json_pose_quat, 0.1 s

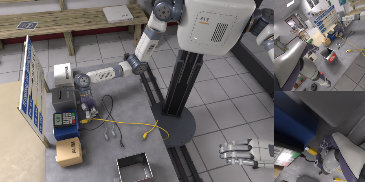R 471 -508 855, 84 45 -31, -29 -10 -95, 0, tips 18 35 107, 20 50 109, 7 46 62, -10 43 55, -22 42 50. L 652 93 1179, -11 -33 -94, -2 94 -33, 96, tips 15 12 123, 21 -106 124, 4 -106 125, -13 -107 122, -28 -104 102. Base. Camera 956 -214 1774, -63 -7 -77, -18 98 6
{"right": {"position": [0.471, -0.508, 0.855], "rotation": [0.514, -0.683, 0.431, -0.288], "gripper": 0.000, "thumb": [0.018, 0.035, 0.107], "index": [0.020, 0.050, 0.109], "middle": [0.007, 0.046, 0.062], "ring": [-0.010, 0.043, 0.055], "little": [-0.022, 0.042, 0.050]}, "left": {"position": [0.652, 0.093, 1.179], "rotation": [0.059, 0.002, -0.984, 0.167], "gripper": 0.096, "thumb": [0.015, 0.012, 0.123], "index": [0.021, -0.106, 0.124], "middle": [0.004, -0.106, 0.125], "ring": [-0.013, -0.107, 0.122], "little": [-0.028, -0.104, 0.102]}, "base": [0.000, 0.000, 0.000]}

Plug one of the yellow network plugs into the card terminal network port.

{"right": {"position": [0.473, -0.512, 0.855], "rotation": [0.516, -0.686, 0.427, -0.284], "thumb": [0.018, 0.045, 0.102], "index": [0.021, 0.039, 0.101]}}
